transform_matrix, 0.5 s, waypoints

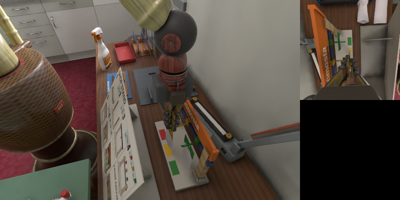R 685 -98 838, 0 -2 -100, -93 -37 1, 2. Base. Camera 694 -404 1253, -15 69 -71, 99 16 -5
matrix: 0.375 -0.927 0.002 0.685 -0.927 -0.375 -0.020 -0.098 0.020 0.005 -1.000 0.838; gripper: 0.002
base: 0.000 0.000 0.000

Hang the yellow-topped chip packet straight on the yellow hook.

matrix: 0.368 -0.925 0.098 0.697 -0.930 -0.367 0.026 -0.090 0.012 -0.101 -0.995 0.838; gripper: 0.000
